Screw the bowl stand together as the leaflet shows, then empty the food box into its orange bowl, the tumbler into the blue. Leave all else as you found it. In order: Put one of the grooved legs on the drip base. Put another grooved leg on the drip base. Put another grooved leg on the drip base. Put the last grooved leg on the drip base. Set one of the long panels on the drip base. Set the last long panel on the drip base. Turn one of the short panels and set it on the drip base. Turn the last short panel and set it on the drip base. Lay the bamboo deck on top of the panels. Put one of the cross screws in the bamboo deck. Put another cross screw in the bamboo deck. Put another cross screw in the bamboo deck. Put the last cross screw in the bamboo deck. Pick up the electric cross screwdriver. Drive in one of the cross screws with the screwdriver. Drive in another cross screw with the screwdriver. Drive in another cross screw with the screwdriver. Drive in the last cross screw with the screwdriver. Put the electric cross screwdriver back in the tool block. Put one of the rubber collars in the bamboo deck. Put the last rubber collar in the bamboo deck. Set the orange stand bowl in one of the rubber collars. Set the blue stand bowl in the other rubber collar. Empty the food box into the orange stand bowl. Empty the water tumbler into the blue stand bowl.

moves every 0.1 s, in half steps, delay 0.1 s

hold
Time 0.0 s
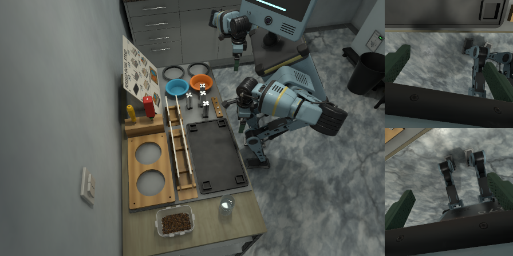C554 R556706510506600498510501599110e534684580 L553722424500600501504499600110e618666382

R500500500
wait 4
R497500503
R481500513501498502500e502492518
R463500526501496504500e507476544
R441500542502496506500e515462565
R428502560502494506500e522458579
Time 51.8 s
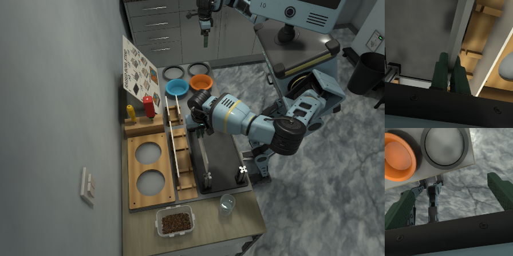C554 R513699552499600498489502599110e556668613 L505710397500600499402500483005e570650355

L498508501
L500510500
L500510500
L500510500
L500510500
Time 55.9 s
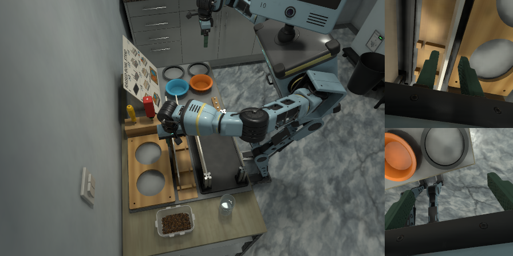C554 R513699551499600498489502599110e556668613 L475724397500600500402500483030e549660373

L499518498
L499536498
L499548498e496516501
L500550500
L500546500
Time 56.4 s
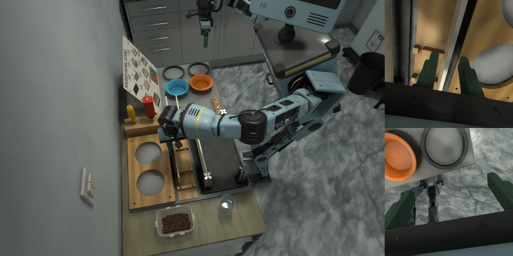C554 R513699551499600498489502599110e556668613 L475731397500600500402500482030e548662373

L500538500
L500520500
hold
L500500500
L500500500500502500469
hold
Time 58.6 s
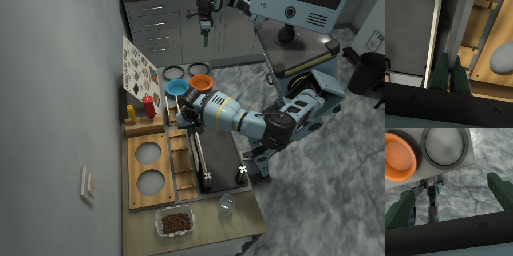C554 R513699551499600498489502599110e556668613 L499708399499600500401499483005e564649360

L599476516
L601476515
L603478514
L600478513
L598484512
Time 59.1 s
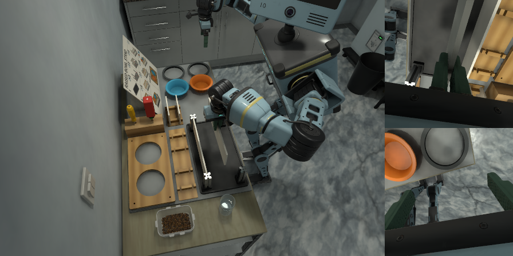C554 R513699552499600498489502599110e556668613 L526702402499600499402499482005e580648349

L582510511
L563538509
L536550506
L513542502
L502522499
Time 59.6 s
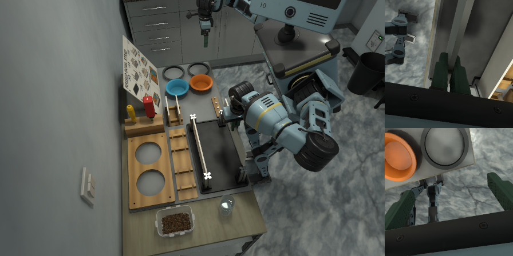C554 R513699551499600498489502599110e556668613 L542708404500600499402500482005e590653343

hold
L501500502501500502500
hold
hold
L499504498
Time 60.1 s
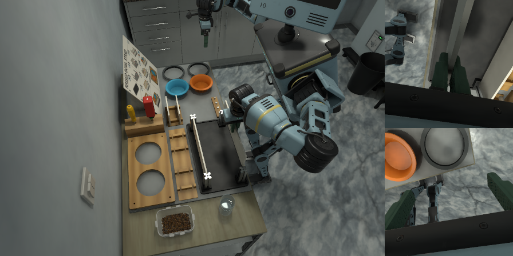C554 R513699552499600498489502599110e556668613 L542710404499600499402499482005e590655343

L499508498
L500512500
L500512500
L500510500
L500508500
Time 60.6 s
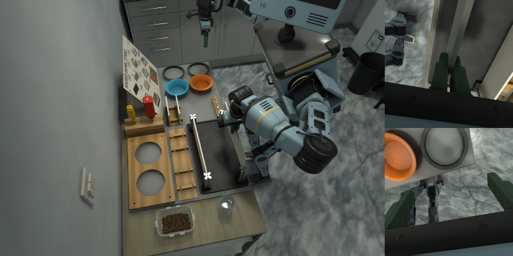C554 R513699552499600498489502599110e556668613 L542713404499600499402499482005e590656342

hold
L500502500
hold
hold
L500520500
L500542500
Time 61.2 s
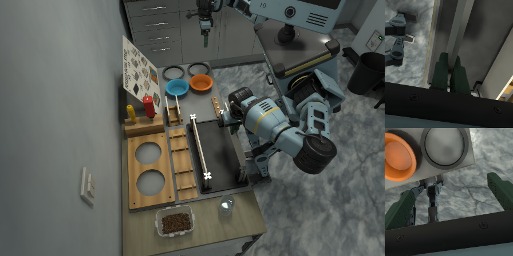C554 R513699552499600498489502599110e556668613 L542714404499600499402499482005e590656342

L500556500
L500560500
L500560500
L500552500
L500538500e496504499
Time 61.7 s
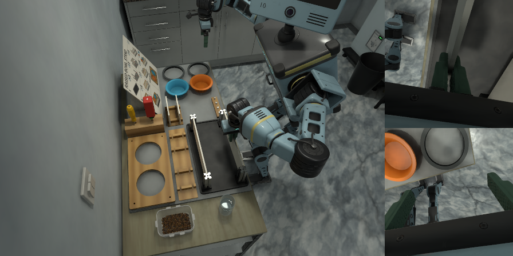C554 R513699552499600498489502599110e556668613 L542730404500600499402499482005e588662342

L500524500e494504502
L500510500e498502501
hold
hold
hold
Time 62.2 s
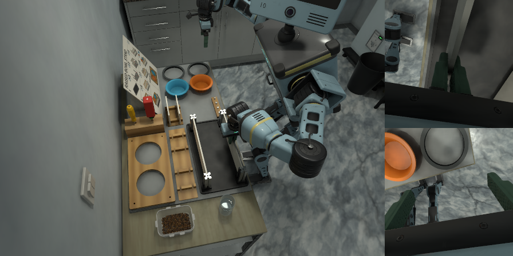C554 R513699552499600498489502599110e556668613 L542734404499600500402499482005e587663342

L500500500
hold
hold
hold
L500500500500500500525
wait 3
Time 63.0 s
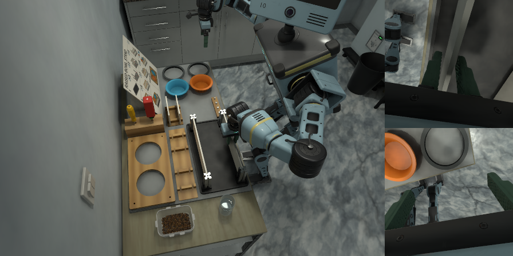C554 R513699552499600498489502599110e556668613 L542734404499600500402499482029e587663342

hold
L500484500
L500460500
L494432506
L484416514
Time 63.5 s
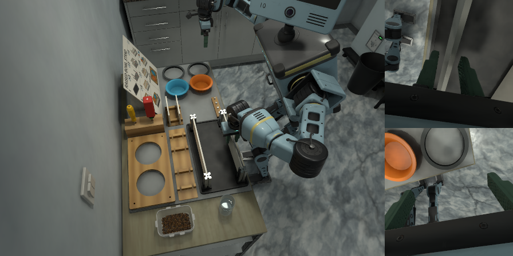C554 R513699551499600498489502599110e556668613 L542728404499600500402499482030e588660342

L460432536e456452531
L433464558
L417488570
L414498573
L414500573
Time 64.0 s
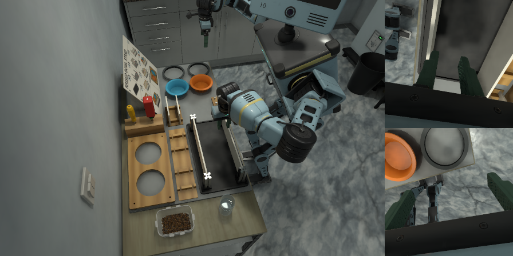C554 R513699552499600498489502599110e556668613 L530716415500600499402500482030e574652352

L415500573e420484579
L415502573
L415502573
L414502573
L415500573
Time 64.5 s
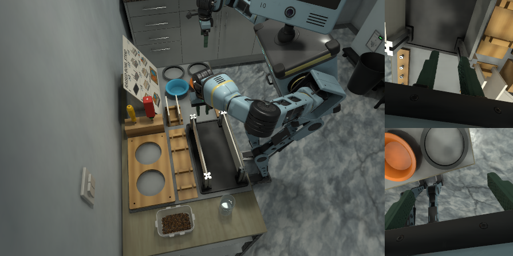C554 R513699552499600498489502599110e556668613 L507716436500600500402500482030e552649373

L415502573
L415502571
L418510567e460524601
L426520560e467528599
L449532542e479530571
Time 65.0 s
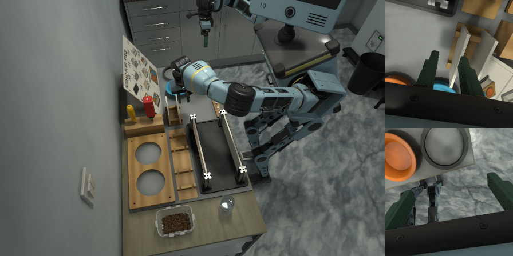C554 R513699552499600498489502599110e556668613 L485717456501600500402501482030e538654399

L474540518
L490532501
hold
L500502500500502500500
hold
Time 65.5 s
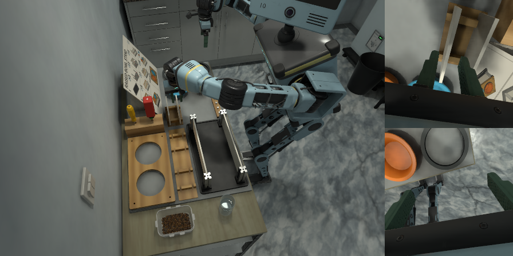C554 R513699551499600498489502599110e556668613 L478724462500600500402500483030e535660409

hold
L501516497
L501534497
L501548497
L500550500
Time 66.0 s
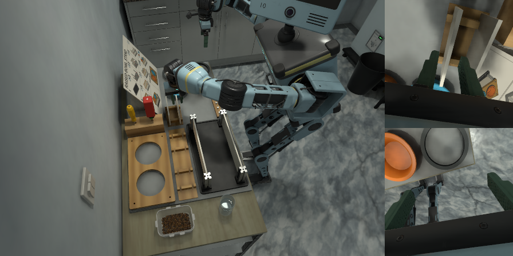C554 R513699552499600498489502599110e556668613 L479727462500600500401500483030e535662409

L500548500
L500536500
L500520500
hold
hold
